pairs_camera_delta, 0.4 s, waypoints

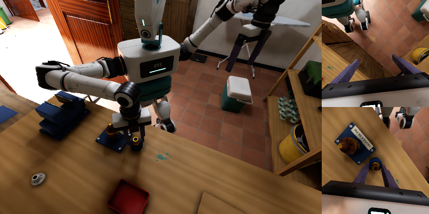R -107 140 627, -4 68 73, 96 -18 22, 47. L 353 -187 662, -4 68 73, 88 -32 35, 128. Base. Camera 606, 4 -68 -73

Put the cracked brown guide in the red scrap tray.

R: position x=-7 y=-46 z=-48 rotation rx=-7.5 ry=+8.9 rz=+8.1 grip=-4 | L: position x=+0 y=+0 z=+0 | base forward=+0 left=+0 turn_left=+0.0
